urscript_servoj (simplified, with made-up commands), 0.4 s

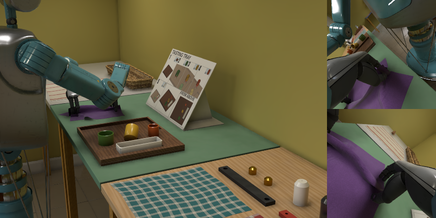R joints 63 2 -54 67 58 -66 -27, 550 76 815, 0 2 -100, 29 96 2, 53, tips 14 12 124, 21 80 125, 4 80 125. L joints 74 51 -86 117 96 -56 -51, 364 119 820, 1 -1 -100, 29 96 -1, 0, tips 16 -45 121, 21 -55 125, 3 -48 124. Torso joints 250. Base. Camera -462 -1595 1400, 59 75 -30, 78 -62 -2
right: servoj([1.0994, 0.0264, -0.9408, 1.1625, 1.0163, -1.1530, -0.4740])
right: rq_move(115)
right: set_thumb([0.014, 0.012, 0.124])
right: set_index([0.021, 0.080, 0.125])
right: set_middle([0.004, 0.080, 0.125])
left: servoj([1.2999, 0.8971, -1.5028, 2.0451, 1.6786, -0.9705, -0.8843])
left: rq_move(255)
left: set_thumb([0.016, -0.045, 0.121])
left: set_index([0.021, -0.055, 0.125])
left: set_middle([0.003, -0.048, 0.124])
set_torso([0.250])
set_base([0.000, 0.000, 0.0000])

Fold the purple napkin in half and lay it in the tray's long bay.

right: servoj([1.0939, 0.0253, -0.9430, 1.1536, 1.0157, -1.1475, -0.4803])
right: rq_move(134)
right: set_thumb([0.016, 0.018, 0.124])
right: set_index([0.021, 0.075, 0.125])
right: set_middle([0.004, 0.075, 0.125])
left: servoj([1.3004, 0.8965, -1.5021, 2.0434, 1.6807, -0.9715, -0.8857])
left: set_thumb([0.018, -0.063, 0.112])
left: set_index([0.020, -0.037, 0.117])
left: set_middle([0.005, -0.041, 0.120])
set_base([0.000, 0.000, 0.0004])
